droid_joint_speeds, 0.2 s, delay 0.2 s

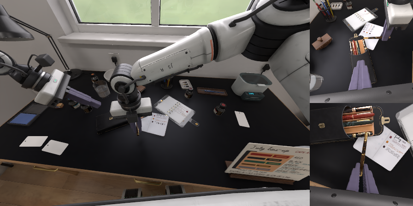R joints 110 0 -113 95 -70 67 83, 371 56 71, -1 0 -100, 8 -100 0, 10. L joints 67 70 -58 109 -72 74 -40, 454 223 153, 15 -56 -82, -97 -25 0, 0. Torso joints 267. Base. Camera 149 -5 484, 67 -4 -74, -7 -100 0

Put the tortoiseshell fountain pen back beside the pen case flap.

[-0.21, 0.13, 0.15, -0.34, -0.17, 0.21, -2.20, 1.00, 0.00, 0.00, 0.00, 0.00, 0.00, 0.00, 0.00, 1.00, 0.000, 0.000, 0.000, 0.00]
